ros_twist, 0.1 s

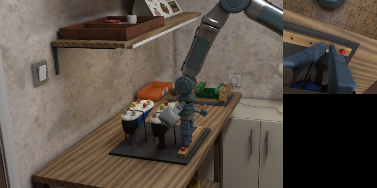R 566 -35 867, 1 6 -100, 24 97 6, 13. Camera 476 1542 1557, 16 -94 -29, -99 -15 -5

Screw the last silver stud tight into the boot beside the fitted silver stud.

twist: {linear: {x: 0.001, y: -0.001, z: 0.231}, angular: {x: 0.00, y: 0.00, z: 0.00}}
gripper: {position: 0.010}
